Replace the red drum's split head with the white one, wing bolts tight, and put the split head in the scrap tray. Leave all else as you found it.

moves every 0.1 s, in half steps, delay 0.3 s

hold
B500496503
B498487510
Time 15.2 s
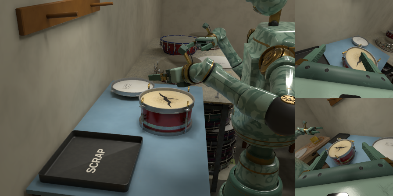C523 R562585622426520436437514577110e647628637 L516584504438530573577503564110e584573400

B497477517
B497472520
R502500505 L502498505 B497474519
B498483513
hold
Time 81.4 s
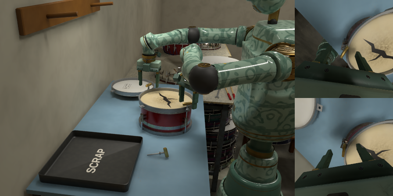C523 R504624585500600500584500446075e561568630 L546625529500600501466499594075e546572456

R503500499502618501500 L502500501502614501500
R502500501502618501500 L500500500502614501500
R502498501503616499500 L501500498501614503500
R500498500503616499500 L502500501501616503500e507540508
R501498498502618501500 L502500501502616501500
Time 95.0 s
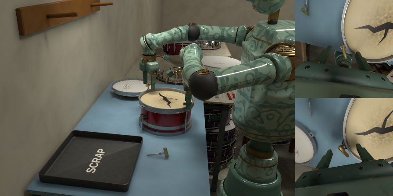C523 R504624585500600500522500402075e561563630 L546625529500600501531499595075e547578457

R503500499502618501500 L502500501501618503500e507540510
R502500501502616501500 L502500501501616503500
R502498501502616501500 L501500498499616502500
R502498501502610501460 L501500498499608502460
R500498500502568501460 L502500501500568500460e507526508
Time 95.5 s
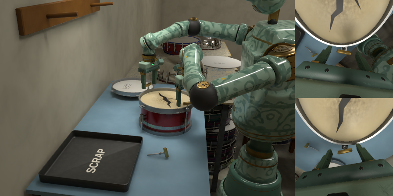C523 R504624585500600500430500429075e561557628 L546625529500600501597499525075e548586458

R501498498500524500460 L502498501500524500460
R503500499500504500465 L500498500500502500460
R502500501 L500500500500498500465
hold
R503500499501490498500 L500500500500492500500
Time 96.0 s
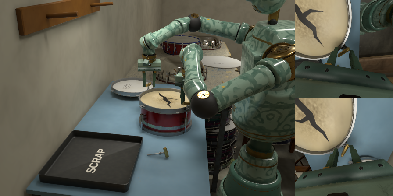C523 R504624586500600500400500497016e561552627 L546625529500600500588500452022e550593460

R503500499499450497500 L502500501500450500500
R503498499498406499500e497518505 L502500501500406500500
R503498499496384498500 L502500501498386499500
R501498498496380498500 L502500501499384497500e491464491
R501498498496380498500 L502500501499382497500
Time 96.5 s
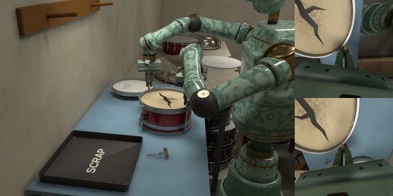C523 R504624586500600500404500471007e561554627 L546625529500600501597500477007e549590459

R501498498497382497500 L502500501499382497500
R501498498497382497500 L502500501499384497500e495464497
R501498498497380497500 L502500501497382497500
R501498498496380498500 L502500501497382497500
R501498498496380498500 L502500501499382497500
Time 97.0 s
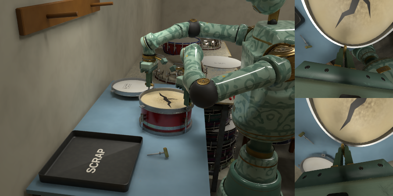C523 R504624586499600501483500401007e561562630 L546625529500600501564499577007e547579457

R501498498496382498500 L502500501499382497500e497472497
R501498498496382498500 L502500501500382496500
R501496498498380499500e501516498 L502500501502382496500
R501496498498380499500 L502500501501382498500
R501496498496382498500 L503500499499384497500
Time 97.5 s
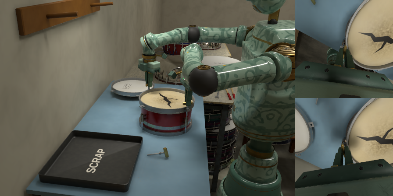C523 R504624586500600500581500441007e561569630 L546625529500600500459500591007e546570457

R501496498496382498500 L503500499499384497500
R500496500496382498500 L502500501499382497500
R500496500496382498500 L502500501499382497500
R500496500496382498500 L503500499499382497500e501472503
R500496500496382498500 L503500499499382497500
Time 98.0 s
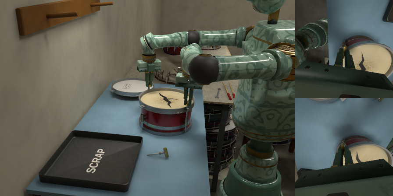C523 R504624586500600501593500537007e562574629 L546625529500600501401500516007e546562457

R500496500498382499500 L503500499499384497500
R500496500498382499500 L503500499499384497500
R500496500498384499500 L503500499499382497500
R500496500498382499500 L503500499500382496500
R500494500498382499500 L503500499500382496500
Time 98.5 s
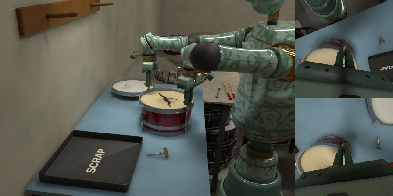C523 R504624585500600500496500600007e562582627 L546624529499600501452501412007e546550459

R500494500498390499540 L503500499500390496540e505472513
R502496501498432499540 L503500499499432497540
R503498499498476499538 L502498501500476500538
hold
hold
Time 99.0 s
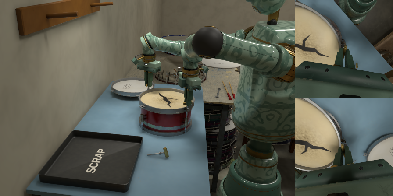C523 R504623586500600500412500547037e563586624 L546625529500600501552501414037e548542462

hold
R503500499502550501516 L501500498500550500515
R503500499502600501500 L501500498500600500500
R500500500502616501500 L500500500502616501500
R500500500500616500500 L502500501502616501500
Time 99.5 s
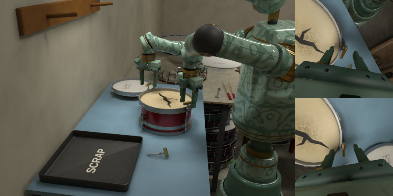C523 R504624585500600500417500556075e563586625 L546624529500600501543500409074e548543461

R502500501500618500500 L502502501501618503500e494544489
R504500502502618501500 L502502501501618503500
R502498501503618499500 L500500500501618503500
R501498498503618499500 L500500500501618503500
R503500499502616501500 L500500500499616502500
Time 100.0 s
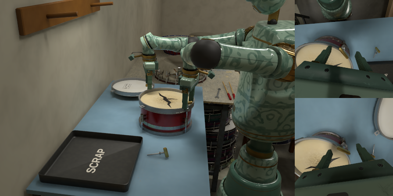C523 R504624586500600500502500600075e562581627 L547625529500600501447501415075e546552459

R502500501502616501500 L501500498499616502500
R502498501500618500500 L502500501502616501500
R502498501502618501500 L502500501502618501500
R502498501503616499500 L501498498501618503500e501538498
R502500501503616499500 L501498498501616503500
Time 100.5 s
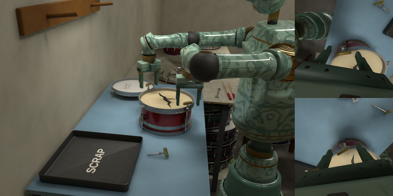C523 R504624585500600500591500543075e562575629 L546625529500600501400500510075e546561457

R500500500502618501500 L500500500501616503500
R501498498502618501500 L500500500501618503500
R502498501502618501500 L502500501501618503500
R502498501502616501500 L502500501501616503500e505538504
R502498501502616501500 L500500500499616502500
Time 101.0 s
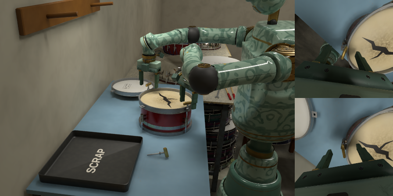C523 R504624585500600500571500429075e561567630 L546625529500600501476499597075e546572456

R503500499500618500500 L501500498499616502500
R503500499500618500500 L501500498502618501500e506540505
R503498499503616499500 L502498501502618501500
R502498501503616499500 L502500501501616503500
R500498500502618501500 L502500501501616503500
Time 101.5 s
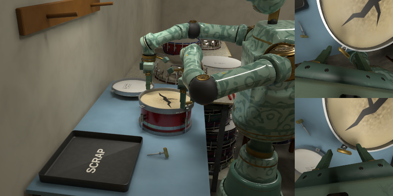C523 R504624585500600500478500402075e561561629 L546625529500600500568500573075e547579457

R502500501502618501500 L500500500502618501500e510542511
R502500501503608499460 L500498500500610500460
R500498500502568501460 L501500498499568502460
R501498498500524500460 L500500500499522502460
R503498499500502500465 L502500501500502500461
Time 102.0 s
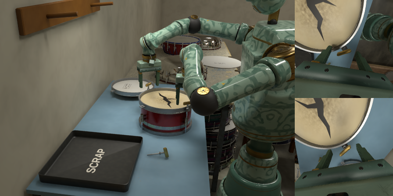C523 R504624586500600500403500475073e561555627 L546625529501600501596500472075e549590459

hold
hold
R503500499500492500500 L501498498500490500500
R503500499498458499500 L501498498500450500500
R503500499499418497500 L500498500500406500500e493474490
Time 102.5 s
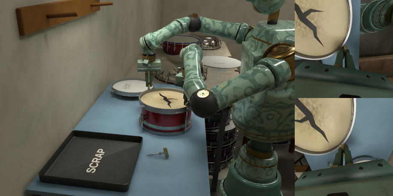C523 R504624585500600500400500495007e561553627 L546625529500600501588500453007e550592460

R503500499499400497500 L500498500498386499500
R503500499496398498500e499518506 L502500501499382497500
R503498499496396498500 L502500501499382497500
R503498499497396497500 L502500501499382497500
R503498499497398497500 L500500500499382497500e495468497
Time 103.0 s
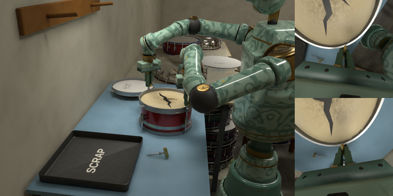C523 R504624585499600501421500439007e561556628 L546625529500600501598500521007e549587459

R501498498497398497500 L501500498497382497500
R501498498497396497500 L501500498497382497500
R501498498498396499500 L502500501499382497500
R501498498498398499500 L502500501499382497500
R501498498498398499500 L502500501499382497500e497470497
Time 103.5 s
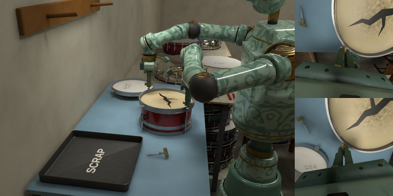C523 R504624586500600500505500400007e561562630 L546625529500600501524499597007e547577457

R501498498496398498500 L502500501499382497500
R501498498496398498500 L503500499501382498500
R501498498498398499500 L503500499501382498500
R501498498498398499500 L503500499500382496500
R501498498496398498500 L503500499500382496500
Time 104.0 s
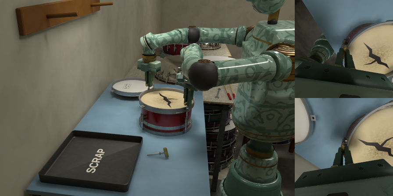C523 R504624586500600500585500447007e561568630 L546625529500600500423500564007e546567457

R501496498496404498500 L503498499499390497500e501474503
R501488498497440501500 L502490501500432500500
R501480498 L502482501500476500500
R503484499500498500500 L503484499
hold
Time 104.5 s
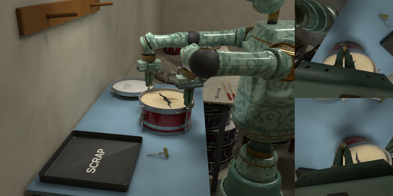C523 R504623586501600500594499535007e562574629 L546625529500600500406500466007e546558457

L500498500
L500498500
R500496500 L500496500
R500488500 L500484500
R500474500 L500470500
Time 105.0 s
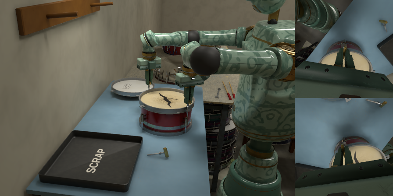C523 R504621585500600500593500538007e562573629 L546622529500600500408501462007e546556457

R502454501 L501448498
R504438502500498500500 L500434496500504500500
R507440510501492503500 L492442488499518502500
R511456523503484503500 L480462477498536504500
R518484542502470505500 L466488464497556507500
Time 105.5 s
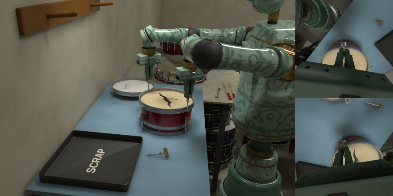C523 R504612586500600500592500538007e561567629 L546612529500600501407500463007e548549456

R525508556503458508500 L456510453496574509500
R531522565505452509500 L454520448495582511500
R534526564505452509500 L452522447495582511500
R537532557508452512500 L454524448494582513500
R542540548510454516500 L457528451492582516500
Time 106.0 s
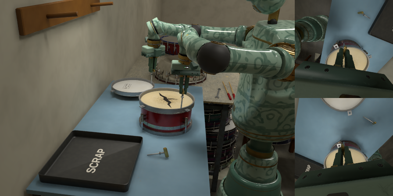C523 R509609598493600502576505565007e567569643 L537609519494600500402494518007e551554447

R546548534512458521500 L461538460488582521500
R552552522514460526500 L468546470483580527500
R553554514517462530500 L475554477480576533500
R552556511516464532500 L479556484479576536500
R549556507515468534500 L482556487480574539500
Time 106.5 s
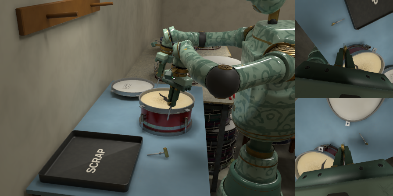C523 R519619609476597505545506589007e579580656 L526618507481598500438488577007e556566438

R543552507514474535500 L484556488481568540500
R531546504512484541500 L491554491486550544500
R520542500509492546500e561534515 L498550495493532549500
R513540500508498550500 L507546499500516553500
R512538499507500552500 L513544501507506556500
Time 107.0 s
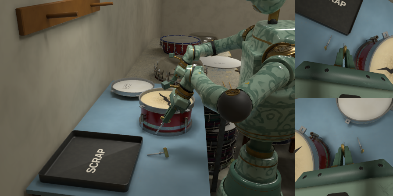C523 R532634611445583508516501599007e599594667 L520633503450587504502497600007e564581431

R510538498506500549500 L513544501510502555500
R506538501505502546500 L513544501510500551500
R502540501505502542500 L510546502508500545500
R498540499504500535500 L505546503507500538500
R497532501502500523500 L503538503507502528500
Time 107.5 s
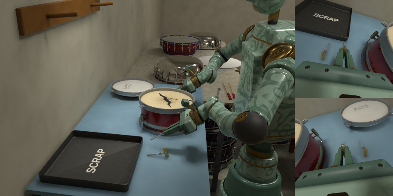C523 R536647611412546512514500599007e616607668 L522647502414549511513501599007e578599427

R500520500502500514500 L503524503505502518500
R500510500501500507500 L504512502
hold
hold
hold
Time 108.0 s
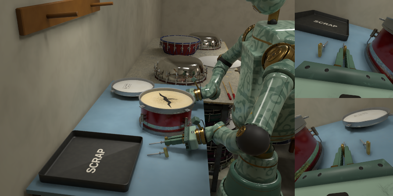C523 R536654611405528513513500599007e619612664 L522655502405528513514500599007e581607430

R500500500 L500500500
R500504500 L500504500
R500508500501500503500 L500508500
R502510501 L500510500
R502510501500500500500 L502510501
R500498500500500500500 L500498500500500500500
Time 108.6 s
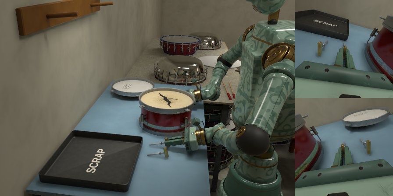C523 R535655611405528513513500599007e619613664 L522656502405528513514500599007e581608431

R500498500
L500500500
hold
hold
hold
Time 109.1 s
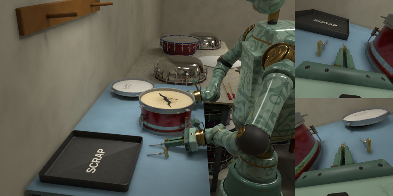C523 R535656611405527513513500599007e619614663 L522657502405527513514500599007e581608431

R500498500500500500528 L502500501500500500528
hold
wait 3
R505494498 L505492498
R512484499 L512482499
R516464499500500496500 L516464499500500496500
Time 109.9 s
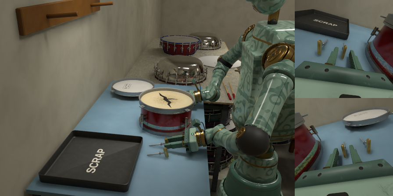C523 R535656611405527513513500599035e619613664 L522657502405527513514500599035e581609431

R517446497498500490496 L516446499500500491496
R501430498498500481500 L502428501497500483500
R478418501496500471496 L480418504496500471496
R463414498494500464500 L466412511494500464500
R460416495495500463500e433462502 L466412517493500462500e447444509
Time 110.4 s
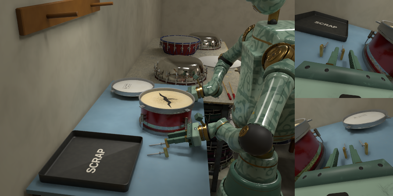C523 R539649611406531513513500599031e620611666 L525649502406530513514499599031e582605428

R468426474497498468500 L477426536495500467500e437462530
R474442451498498477500 L489444557498500477500
R482460430498500486500 L501462573499500488500
R486474416 L510476582
R491484425 L513484572
